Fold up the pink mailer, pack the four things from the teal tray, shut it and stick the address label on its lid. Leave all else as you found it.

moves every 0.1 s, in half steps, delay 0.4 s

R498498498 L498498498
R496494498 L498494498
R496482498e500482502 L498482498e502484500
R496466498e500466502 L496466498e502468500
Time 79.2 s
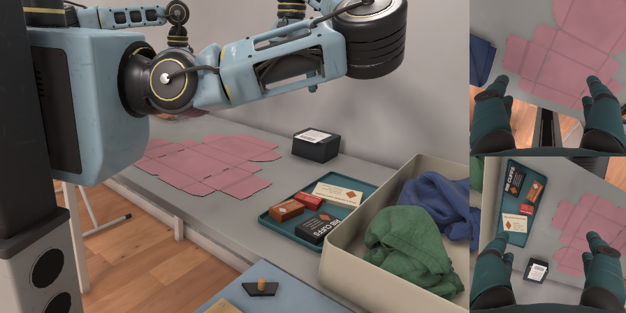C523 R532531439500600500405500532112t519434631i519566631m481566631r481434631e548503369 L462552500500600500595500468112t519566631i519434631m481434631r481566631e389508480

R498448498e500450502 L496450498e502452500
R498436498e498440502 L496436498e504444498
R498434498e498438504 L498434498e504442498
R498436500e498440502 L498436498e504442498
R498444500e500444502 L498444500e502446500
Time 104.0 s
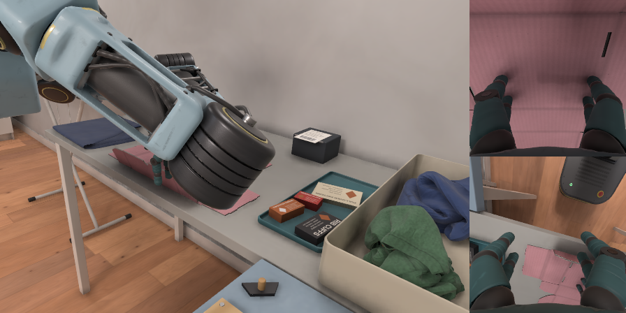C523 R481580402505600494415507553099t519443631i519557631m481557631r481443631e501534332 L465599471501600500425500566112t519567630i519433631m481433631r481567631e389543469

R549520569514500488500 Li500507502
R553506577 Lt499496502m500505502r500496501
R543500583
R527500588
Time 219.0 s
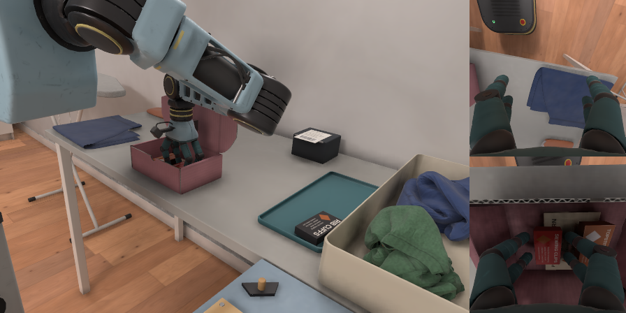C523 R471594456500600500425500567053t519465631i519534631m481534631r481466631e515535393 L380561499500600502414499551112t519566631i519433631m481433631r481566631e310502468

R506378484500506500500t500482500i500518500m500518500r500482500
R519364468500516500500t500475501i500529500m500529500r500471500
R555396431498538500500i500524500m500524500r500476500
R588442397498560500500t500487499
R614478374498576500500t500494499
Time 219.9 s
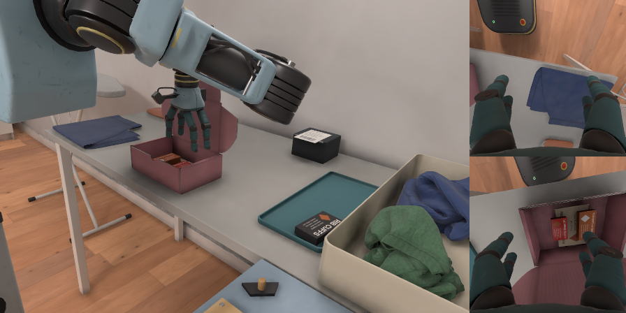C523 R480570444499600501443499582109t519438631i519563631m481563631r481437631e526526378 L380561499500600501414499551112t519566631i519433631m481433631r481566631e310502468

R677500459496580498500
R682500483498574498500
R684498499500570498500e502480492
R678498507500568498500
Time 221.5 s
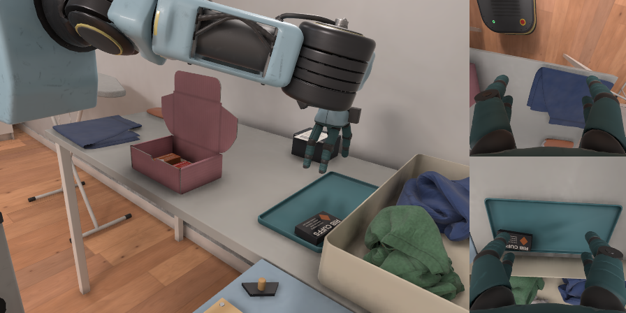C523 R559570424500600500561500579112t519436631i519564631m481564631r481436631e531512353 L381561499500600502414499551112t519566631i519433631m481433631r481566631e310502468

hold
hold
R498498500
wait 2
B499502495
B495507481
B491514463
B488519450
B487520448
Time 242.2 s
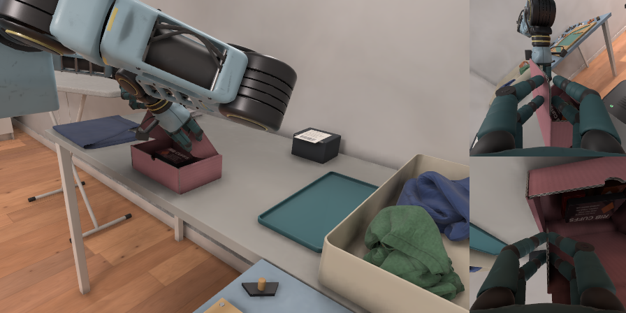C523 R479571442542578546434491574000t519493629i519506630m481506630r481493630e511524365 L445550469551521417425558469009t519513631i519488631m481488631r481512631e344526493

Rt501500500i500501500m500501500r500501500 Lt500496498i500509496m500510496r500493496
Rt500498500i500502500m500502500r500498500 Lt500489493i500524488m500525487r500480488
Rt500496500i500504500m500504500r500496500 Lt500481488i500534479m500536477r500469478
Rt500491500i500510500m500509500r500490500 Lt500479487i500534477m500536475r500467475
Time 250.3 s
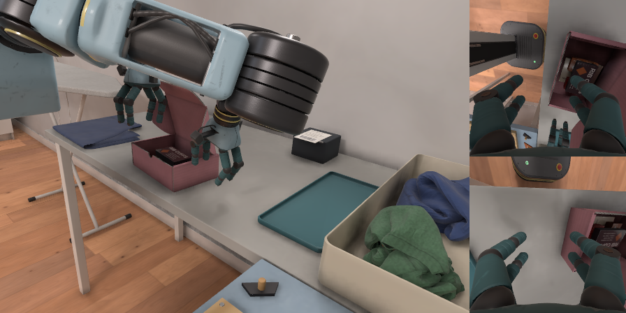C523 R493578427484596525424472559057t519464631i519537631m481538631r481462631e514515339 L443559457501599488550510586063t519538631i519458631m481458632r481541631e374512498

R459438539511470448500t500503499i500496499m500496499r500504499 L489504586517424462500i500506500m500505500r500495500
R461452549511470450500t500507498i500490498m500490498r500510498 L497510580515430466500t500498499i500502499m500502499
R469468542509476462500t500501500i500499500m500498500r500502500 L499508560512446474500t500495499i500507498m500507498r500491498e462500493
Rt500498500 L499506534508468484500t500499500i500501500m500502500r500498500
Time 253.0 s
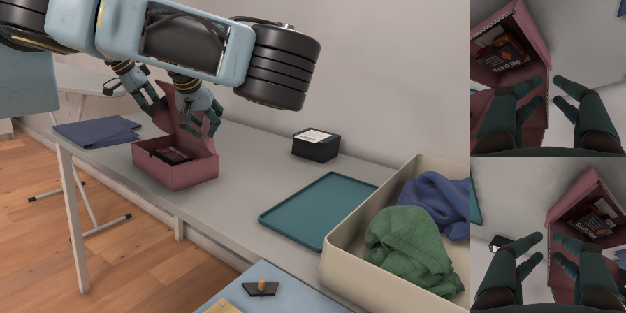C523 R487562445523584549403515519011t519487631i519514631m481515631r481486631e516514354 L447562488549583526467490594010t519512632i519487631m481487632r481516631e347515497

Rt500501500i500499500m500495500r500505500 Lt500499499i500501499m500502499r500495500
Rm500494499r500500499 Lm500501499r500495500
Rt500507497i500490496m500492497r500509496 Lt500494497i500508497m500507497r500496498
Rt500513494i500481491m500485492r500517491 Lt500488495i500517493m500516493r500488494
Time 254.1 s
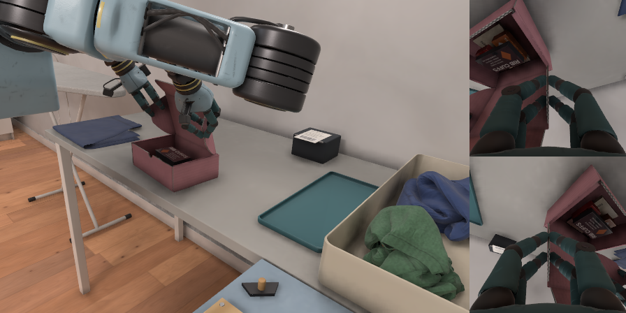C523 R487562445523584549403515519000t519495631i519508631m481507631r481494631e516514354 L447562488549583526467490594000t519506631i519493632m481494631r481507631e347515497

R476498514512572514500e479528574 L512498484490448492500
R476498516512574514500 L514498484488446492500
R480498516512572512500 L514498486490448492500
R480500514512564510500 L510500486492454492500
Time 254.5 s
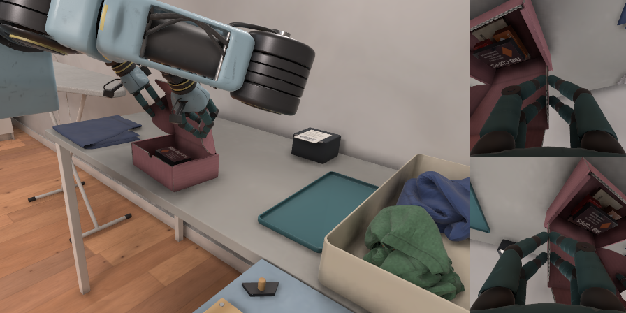C523 R485563446530584546409510541000t519495631i519508631m481508631r481494631e514518361 L448562486546583531452494587000t519506631i519493632m481494631r481507631e352517498

R478508502520544496500 L498510482506468482500
R474520486528524480500 L484522476520484472500
R470530474535508467500 L474532470531494464500e468530489
R470536470537502461500m500478488r500520489 L470538470535500461500
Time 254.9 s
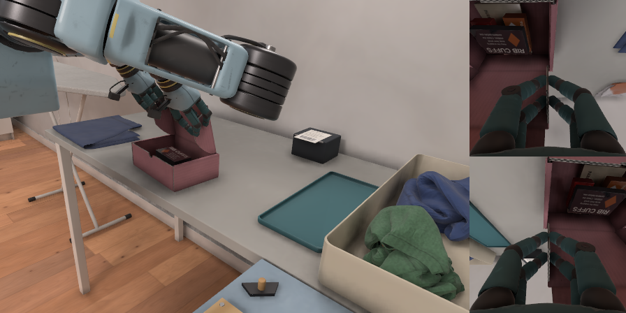C523 R482563449541584536434500575000t519495631i519508631m481508631r481495631e510523374 L450562484539584539428502569000t519506631i519493631m481494631r481507631e361521497

R470540472539500461500 L472542472537500459500
R474544474539500461500 L474546474537500459500
R478540478535500463500 L478544478533502463500
R482534482530500470500e474526518 L482538480530502470500
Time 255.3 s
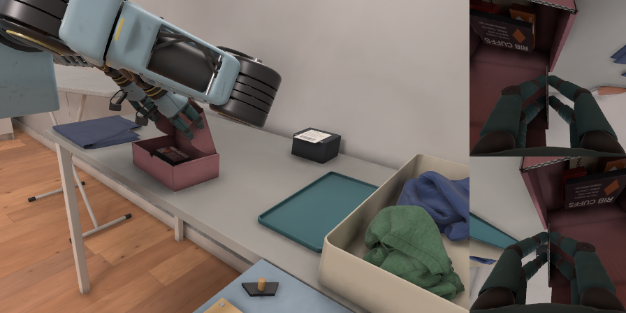C523 R478566448555572542445494583000t519495631i519508631m481508631r481495630e506528376 L448566481547572552421507561000t519506631i519493631m481494631r481507631e358526495

R488522488520500480500 L486526486520502480500
R494510494
hold
hold
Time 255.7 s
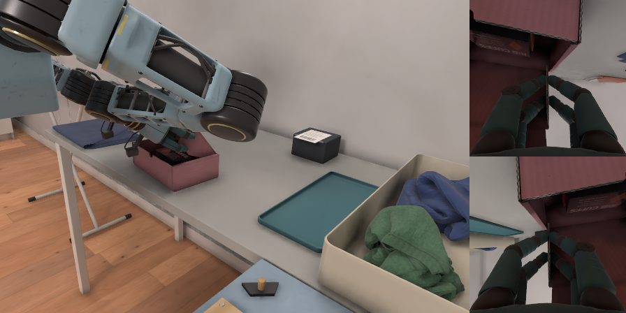C523 R475573444569548555443489581000t519495631i519508631m481508631r481495631e502534378 L444572478560548564423512563000t519506631i519493631m481494631r481507631e354533491

hold
L500500498500500500500
hold
hold
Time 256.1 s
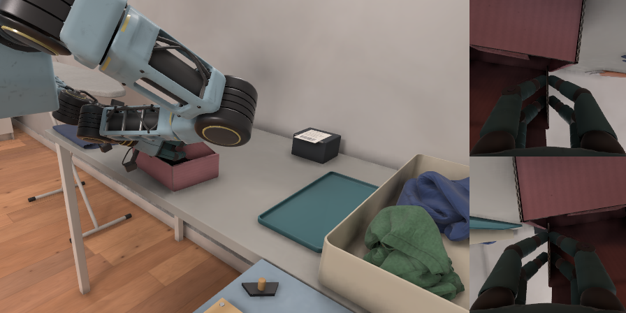C523 R474575443572539558442488581000t519495631i519508631m481508631r481495631e501535380 L443574477563539566425513564000t519506631i519493631m481494631r481507631e353535490

R500496498
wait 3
Rt500517490i500473484m500474484r500523486 Lt500488494i500518490m500518490r500484491
Rt500523485i500466476m500467476r500531478 Lt500496498i500506497m500506497r500494497
Rt500524485i500465475m500466475r500532477 Lt500501500i500499500m500499500r500501500
Rm500466475 Lt500503500i500497500m500497500r500503500
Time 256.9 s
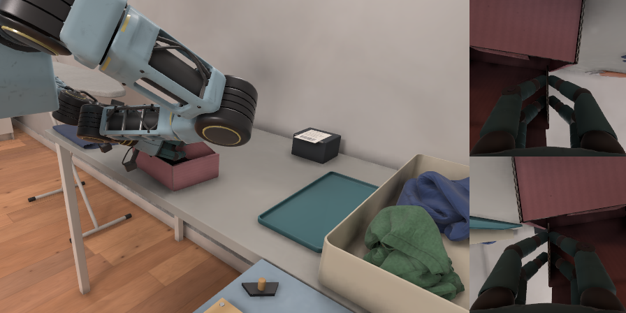C523 R474575443572540557442488581000t519495631i519508631m481508631r481495631e501535380 L443574477563540566425513564000t519506631i519493632m481493632r481508631e353535490

Ri500465474 Lt500505500i500495500m500495500r500505500
Lt500512499i500488499m500488499r500513500
Lt500512499i500491499r500509500
Lt500510499m500493500r500505500
Lt500506499i500498500m500498500
Lt500502499
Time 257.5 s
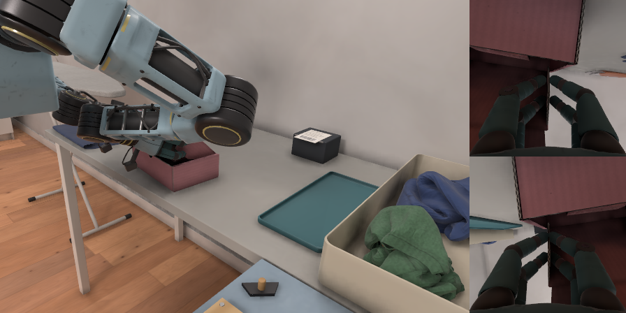C523 R474574443572540557442487581000t519495631i519508631m481508630r481495631e501535379 L443575477563540566425513564010t518513632i519487632m481488632r481513631e353535490

Lt500497500
Lt500495501
hold
hold
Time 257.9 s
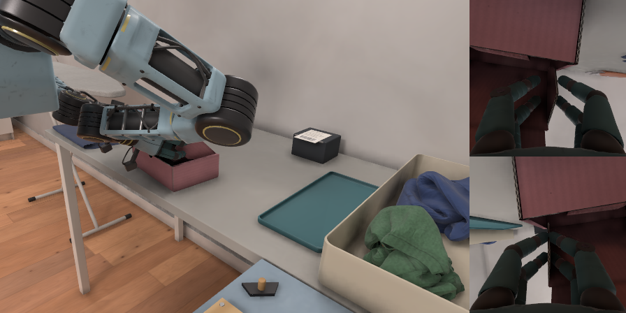C523 R474574443572540557442487581000t519495631i519508631m481508630r481495631e501535379 L443575477563540566425513564026t518523630i519481631m481481631r481518631e353535490

L496498496502502500500t500498500
L482492490510510504500
L466488483520518506500
L452486471526520504500t500498500
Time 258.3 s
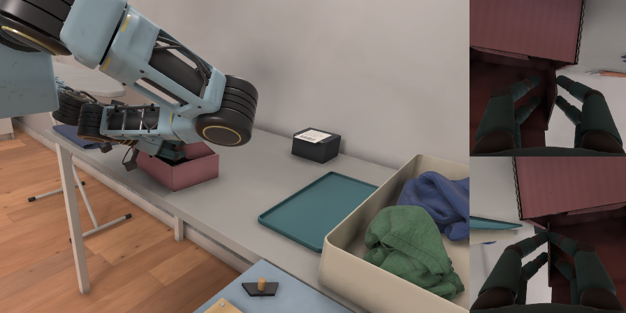C523 R474574443572540557442487581000t519495631i519508631m481508630r481495631e501535379 L443575477563540566425513564022t518520631i519481631m481481631r481518631e353535490

L441488465528516496500t500499500
L442494477524510492500t500501500
L444498503518506492500t500506500i500495500m500495500r500505500e454480497
L447500539510504496500t500518500i500483500m500483500r500517500e438452505
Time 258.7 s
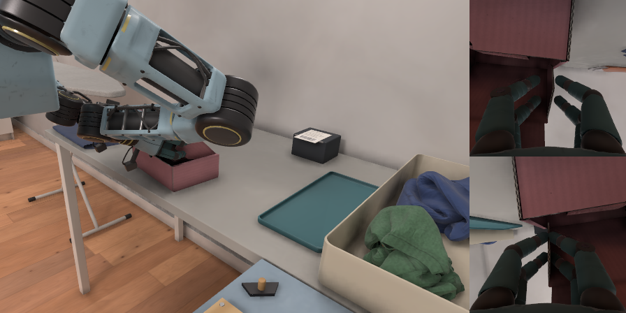C523 R474574443571540557442487581000t519495631i519508631m481508630r481495631e501535379 L439573474568535564430505571021t518518631i519481631m481481631r481518631e349533490

L453500571502508504500t500528500i500472500m500472500r500529500
L481496592498524524500t500535500i500464500m500464500r500536500
L514490602495542544500t500527499i500471499m500471499r500530499
L527476586491554556500t500516499
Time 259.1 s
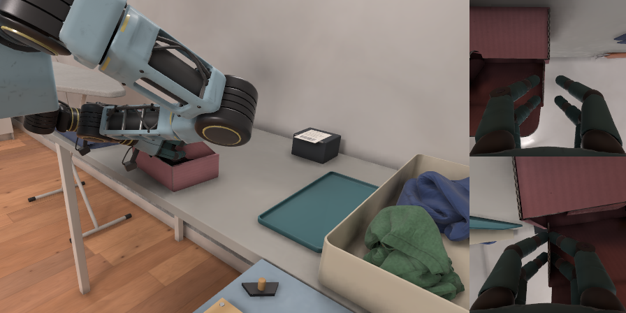C523 R474574443572540557442487581000t519495631i519508631m481508630r481495631e501535379 L429572474572525564434499575032t518524632i519476631m481476632r481523631e340530490

L527462562489560560500i500492499m500491499
L523450538489560556500m500495499r500503500
L522444526489556550500m500497499
L522442520489554548500m500499500
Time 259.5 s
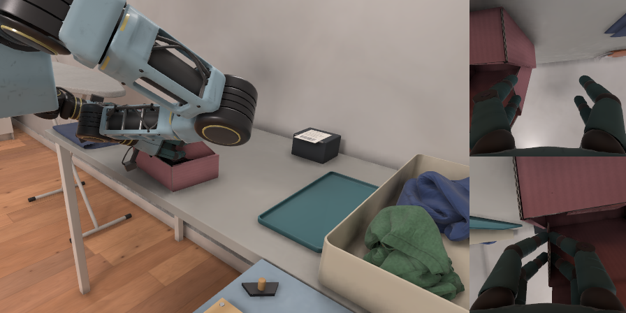C523 R474575443572540557442488581000t519495631i519508631m481508630r481495631e501535379 L429572490576542549451488586101t518559631i519442631m481442632r481558631e326513490

L522444518489556552500m500501500
L524444512489562558500
L528442496487566562500e599442548
L535444467487568564500e629438550
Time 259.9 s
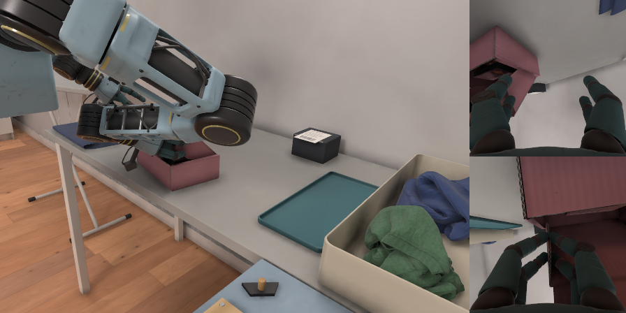C523 R474574443572540557442488581000t519495631i519508631m481508630r481495631e501535380 L433564497568571520489483598106t518561631i519439631m481437631r481561631e322502489

L547448425487568564500e655438544
L556456385489566564500e678440529
L562462361491564562500e698448509
L564468355491562562500e708458485
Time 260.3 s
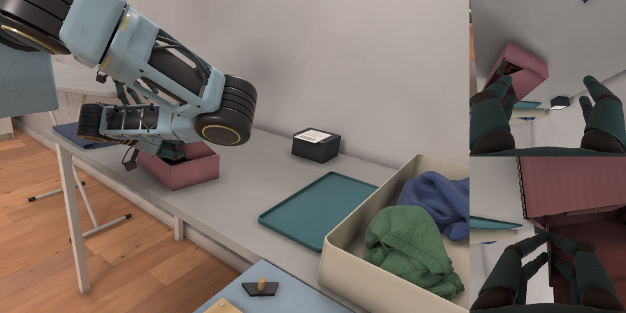C523 R474574443572540557442488581000t519495631i519508631m481508630r481495631e501535380 L436557497546589497525490596106t518561631i519439631m481439631r481561631e336494496

L560478361491558558500
L552494377493552552500
L539522407495534534500
L527548438496518518500
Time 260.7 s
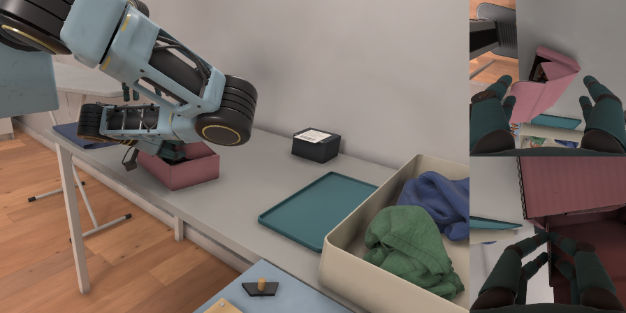C523 R474575443572540557442488581000t519495631i519508631m481508631r481495631e501535380 L445550477506598482559511580106t518561631i519439631m481439631r481561631e367484499

L515564464e544530483
Rt500516491i500475485m500475485r500522486 L508562480500502500500
Rt500504498i500494497m500494497r500506497 L504540492
Rt500498500i500502500m500502500r500499500
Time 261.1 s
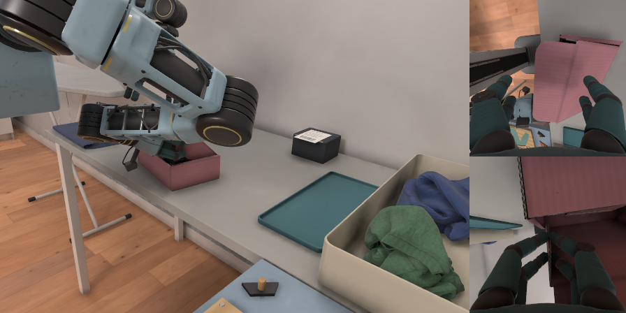C523 R474575443572540557442488581000t519495631i519508631m481508631r481495631e501535380 L453552460478596480570530565106t518561631i519439631m481439631r481561631e392486492

Rt500497500i500504500m500503500r500497500 L498506498
Rt500493500i500506500m500506500r500493500
Rt500487500i500511500m500512500r500487500
Rt500487499i500507500m500508500
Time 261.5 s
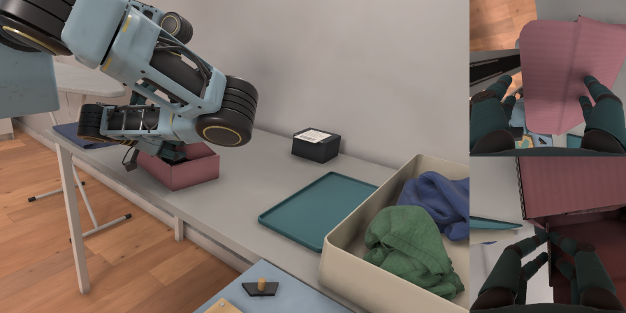C523 R474575443572540557442488581000t519494631i519509631m481510631r481494631e501535380 L454560458478596481571530564107t519562631i519439631m481439631r481561631e395489490

Rt500490499m500504500r500493500
Rt500496500r500498500 Lt500499500
Rt500502501
hold
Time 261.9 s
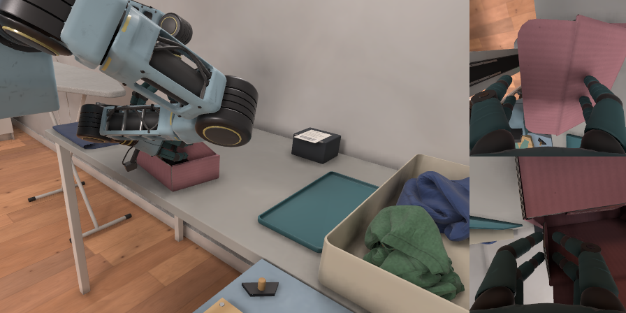C523 R474574443572540557442487581020t519481631i519518631m481519631r481484631e501535380 L454560458478596481571529564107t519562631i519439631m481439631r481561631e395489490

Rt500504500
R496498494498496498500t500502500 Lt500499501r500500499
R486492480494490488500
R471488464492484480500e492528474 Lt500498501
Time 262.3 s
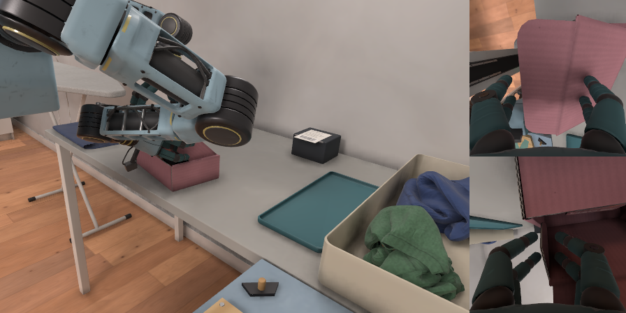C523 R474574443572539557442487581023t519480631i519518631m481519631r481481631e501535380 L454560458478596481571529564107t519562631i519439631m481439631r481561631e395489490

R457488453498484472500e473568438
R457490445504488472500e463584415 Lr500500501
R477492440508494476500e473564412
R507498440508496484500t500492500i500508500m500508500r500492500e495532410
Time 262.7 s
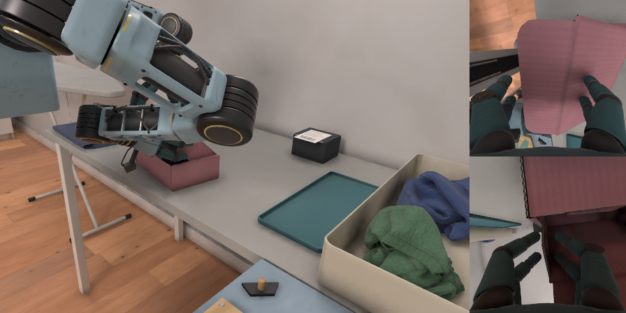C523 R472574441571538560438492578021t519481631i519518631m481519631r481481631e501536379 L454560458478596481571529564107t519562631i519439631m481439631r481561630e395489490

R545506441502498496500t500481500i500519500m500518500r500481500e518502386
R577514451494496510500t500493500i500507500m500507500r500493500e538470367
R602522480481492532500t500487500i500514500m500513500r500486500e556430375
R610524506467488555500t500481500i500520500m500520500r500480500e566394395
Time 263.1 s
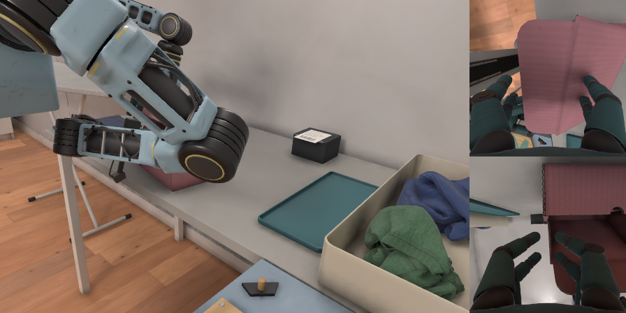C523 R468572432572527564433499574023t519480631i519520631m481520631r481480631e497547365 L454560458478596481571529564107t518561631i519439631m481439631r481562631e395489490

R610522518459486571500t500474500i500527500m500527500r500473500e565370409
R594512515455486579500t500481499 Lt500499500
R562506509457486581500i500512499r500488499
R528502506459486581500
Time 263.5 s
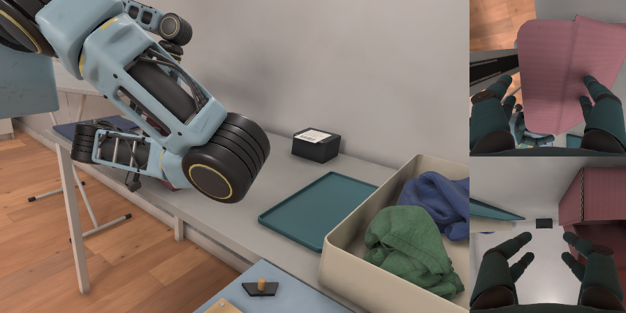C523 R483576427564543564431497572059t519462632i519537632m481536632r481463632e505538345 L454560458478596481571529564106t519561631i519439631m481439631r481562631e395489490

R500504506457486583500
R486506506455486583500
R476506508457484581500
R474506508463486571500
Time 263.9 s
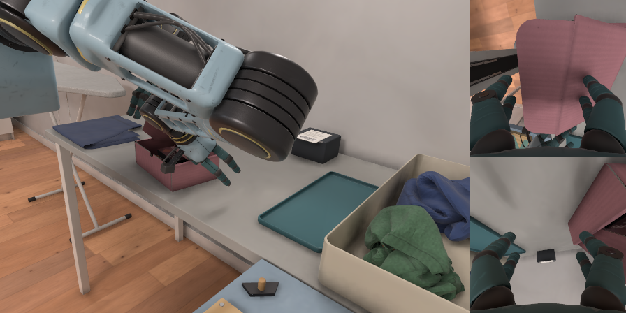C523 R495580429531580551430483569097t519443631i519557631m481557631r481443631e511519334 L454560458478596481571529564106t519561631i519439631m481439631r481562631e395489490

R480502504477490546500
R486500502488494524500
hold
hold
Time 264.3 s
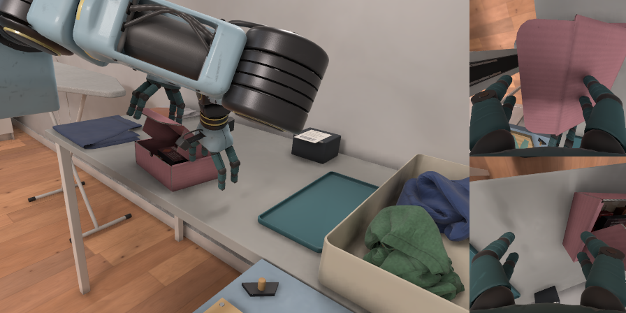C523 R492582429488594531436469570098t519443631i519557631m481557631r481443631e514516339 L454560458478596481571529564106t519561631i519439631m481439631r481562631e395489490

hold
hold
hold
hold
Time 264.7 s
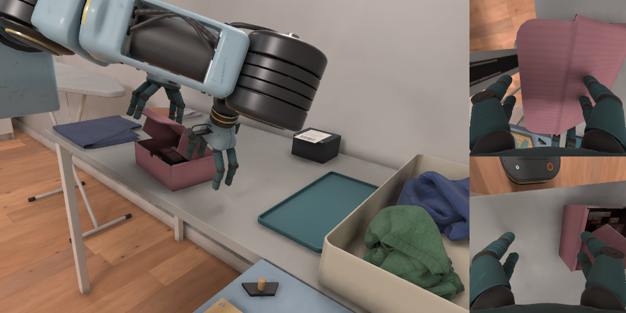C523 R491582430477594526437465570098t519443631i519557631m481557631r481443631e514516341 L454560458478596481571529564106t519561631i519439631m481439631r481562631e395489490

R496500500 Lt500500501
hold
R496500500
Lt500499500
hold
Lt500499499
hold
R490504502500504500500 L498500502498504500500
R480512506500510500500 L500500506498510500500
R476518510 L500500506500510500500
R480520512500506500500
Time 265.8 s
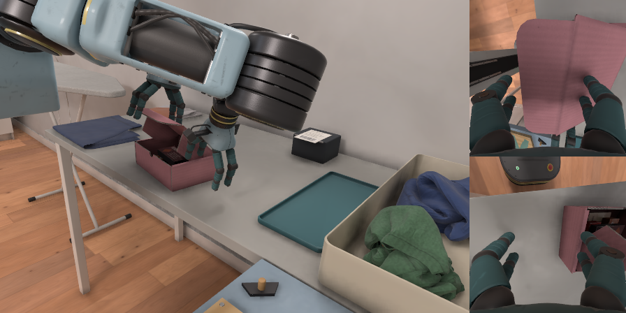C523 R490582430477594526437466570098t519443631i519557631m481557631r481443631e514516341 L454560458478596481571529564107t519561631i519439631m481439631r481562631e395489490

R486524508 L496502500502502498500
R492528504 L492506496504500494500
R494524502 L488514494508500490500
L484520490512500486500t500500501r500499500
